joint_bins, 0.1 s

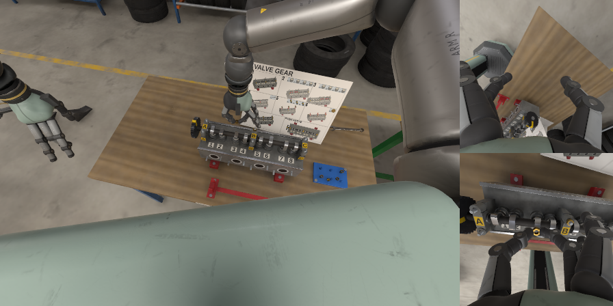R joints 103 19 -116 99 -67 9 -94, 515 -86 236, -1 -1 -100, -14 -99 1, 9, tips 0 -14 145, 23 78 145, 0 12 146, -23 81 144. L joints 125 65 -130 100 -80 12 -50, 490 453 315, 0 1 -100, 99 16 0, 83, tips 0 52 145, 23 -102 130, 0 -49 146, -23 -102 129. Torso joints 854. Base. Camera 118 -6 779, 44 -6 -90, -13 -99 0

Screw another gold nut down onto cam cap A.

128 113 126 112 131 135 101 0 128 128 128 128 128 128 128 128 128 128 128 128 128 128 128 128 128 128 128 170 128 128 128 128 128 128 128 128 128 128 128 128 128 128 128 128
